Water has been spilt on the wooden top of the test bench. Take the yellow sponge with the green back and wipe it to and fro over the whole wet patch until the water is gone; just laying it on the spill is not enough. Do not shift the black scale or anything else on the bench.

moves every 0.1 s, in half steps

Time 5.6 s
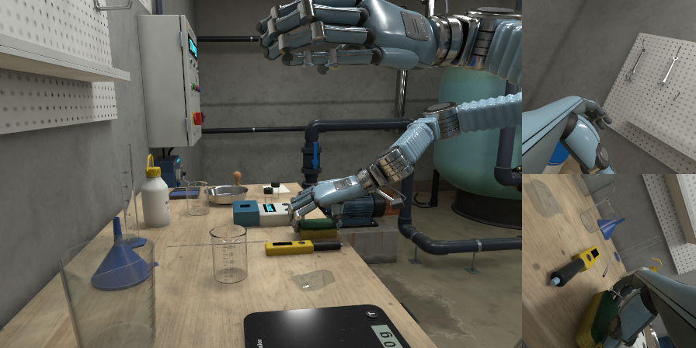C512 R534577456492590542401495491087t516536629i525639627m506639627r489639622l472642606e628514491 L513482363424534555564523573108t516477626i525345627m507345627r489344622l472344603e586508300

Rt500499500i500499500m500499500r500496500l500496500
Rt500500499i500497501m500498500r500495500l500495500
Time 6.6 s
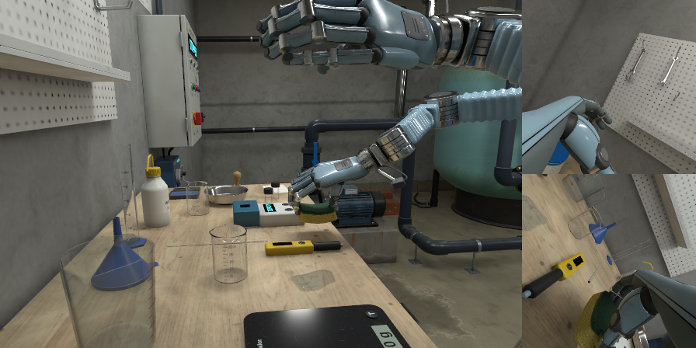C512 R534565456491590542401495491082t516538628i525636628m506637627r489633622l472636606e628506493 L513482363424534555564523573108t516477626i525345627m507345627r489344622l472344603e586508300

Rr500499500
Ri500497500
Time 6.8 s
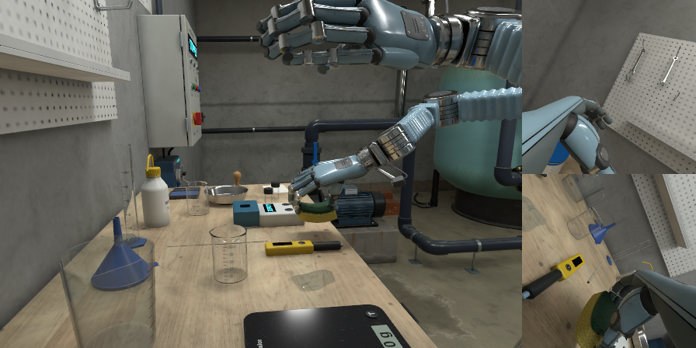C512 R534564456492590542401495491081t516538628i525636628m506637627r489633622l472636606e628506493 L513482363424534555564523573108t516477626i525345627m507345627r489344622l472344603e586508300

Rt500504500i500495500m500497500r500497500l500498500
R500500496
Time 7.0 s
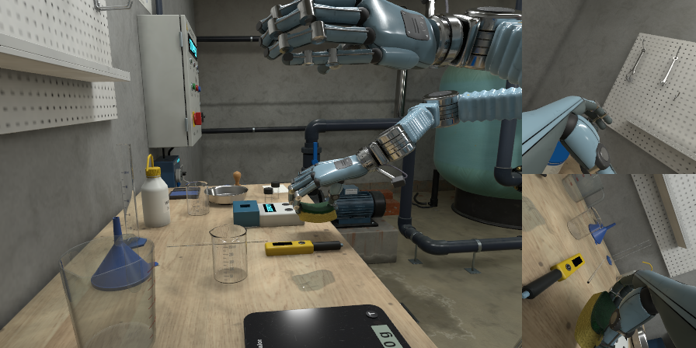C512 R534564456492590542401495491079t516539627i525634627m506635627r489631622l472634606e628506493 L513482363424534555564523573108t516477626i525345627m507345627r489344622l472344603e586508300

R498500476500494500500m500497500r500497500l500497500
R497500451500484500500t500504500i500495500m500496500r500497500l500497500
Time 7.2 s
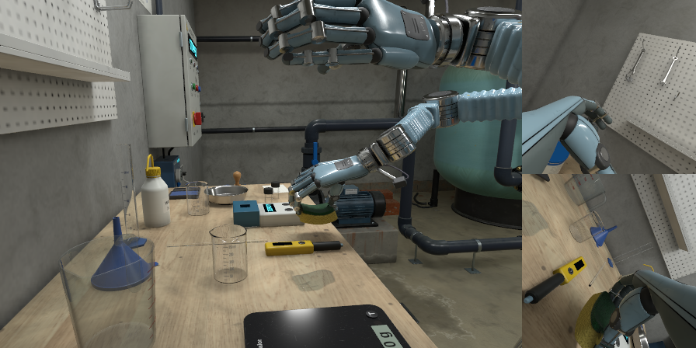C512 R533565453490590541401495487077t516540627i525634627m506634627r489630622l472632606e627506492 L513482363424534555564523573108t516477626i525345627m507345627r489344622l472344603e586508300

R496500425500476500500i500496500
R495498409500472500500t500502500r500497500l500498500
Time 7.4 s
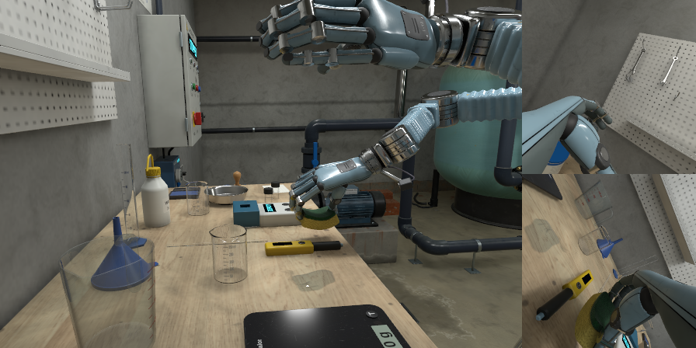C512 R532565444486590540403495478074t516542627i525632627m506633627r489628622l472631606e625506490 L513482363424534555564523573108t516477626i525345627m507345627r489344622l472344603e586508300

R494498403500470500500m500497500r500497500l500497500
R494500403500470500500
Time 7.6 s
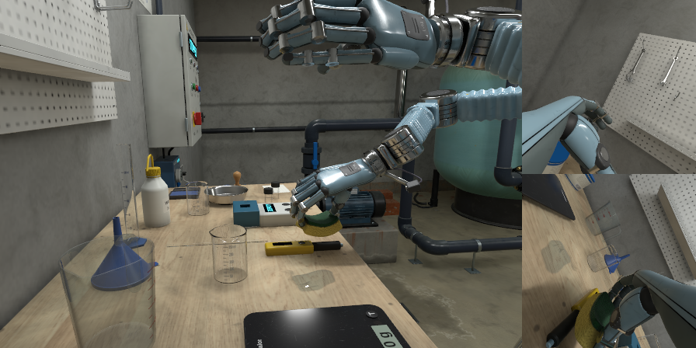C512 R531564433482590539406495467073t516542627i525632627m506632627r489626622l472629606e622505486 L513482363424534555564523574108t516477626i525345627m507345627r489344622l472344603e586508300

R494500405500470502500
R493502407498468502500
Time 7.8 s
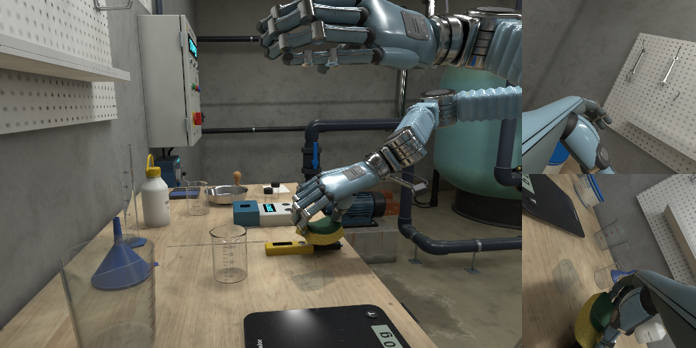C512 R530565422477590537410495456073t516542627i525632627m506632627r489626622l472628606e620505482 L513482363424534555564523574108t516477626i525345627m507345627r489344622l472344603e586508300

R494510421498470500500e483510470
R496520437500474500500m500499500
